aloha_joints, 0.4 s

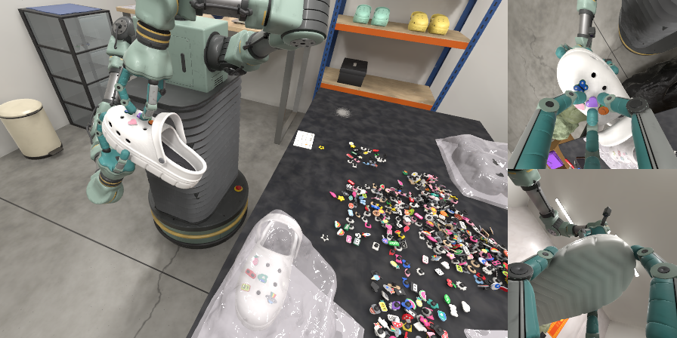R joints 43 -3 -56 56 -24 97 81, 465 127 232, -17 48 86, 87 -33 35, 117, tips 0 -64 148, 58 34 148, -59 34 148. L joints -50 133 74 111 145 -89 82, 451 173 305, 16 -27 -95, -98 6 -18, 20, tips 0 17 146, 17 -9 147, -16 -9 146. Torso joints 167. Camera 847 579 583, -73 -24 -64, -36 93 7
[-0.871, 2.318, 1.285, 1.942, 2.534, -1.559, 1.439, 0.14, 0.000, 0.017, 0.146, 0.017, -0.009, 0.147, -0.016, -0.009, 0.146, 0.746, -0.051, -0.982, 0.977, -0.416, 1.693, 1.409, 0.82, 0.000, -0.064, 0.148, 0.058, 0.034, 0.148, -0.059, 0.034, 0.148, 0.167]

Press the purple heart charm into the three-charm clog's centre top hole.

[-0.860, 2.318, 1.282, 1.933, 2.549, -1.569, 1.436, 0.15, 0.000, 0.018, 0.146, 0.016, -0.009, 0.147, -0.016, -0.009, 0.146, 0.745, -0.052, -0.982, 0.976, -0.416, 1.695, 1.408, 0.72, -0.002, -0.028, 0.145, 0.027, 0.017, 0.147, -0.014, 0.002, 0.141, 0.167]
